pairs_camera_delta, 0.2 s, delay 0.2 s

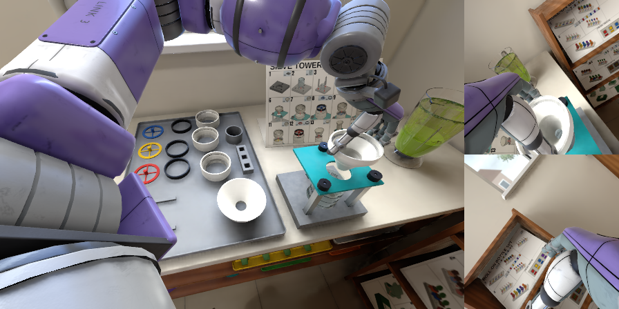R 331 434 147, 61 -57 55, 79 44 -42, 96, tips 15 -12 123, 21 106 124, 4 106 125, -13 107 122. L 263 -18 383, 0 70 72, -98 15 -15, 96, tips 15 12 123, 21 -98 125, 4 -100 125, -12 -96 122. Base. Head 50 46. Camera 499, 0 -69 -72

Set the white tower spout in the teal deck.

R: position x=+0 y=+0 z=+0 thumb thumb_x=+0 thumb_y=+0 thumb_z=+0 index index_x=+0 index_y=+0 index_z=+0 middle middle_x=+0 middle_y=+0 middle_z=+0 ring ring_x=+0 ring_y=+0 ring_z=+0 | L: position x=+0 y=+11 z=+12 rotation rx=+0.5 ry=-0.3 rz=+0.3 grip=-15 thumb thumb_x=+0 thumb_y=-18 thumb_z=+4 index index_x=+0 index_y=+10 index_z=+1 middle middle_x=+0 middle_y=+7 middle_z=+0 ring ring_x=+0 ring_y=+1 ring_z=+0 | base forward=+0 left=+0 turn_left=+0.0
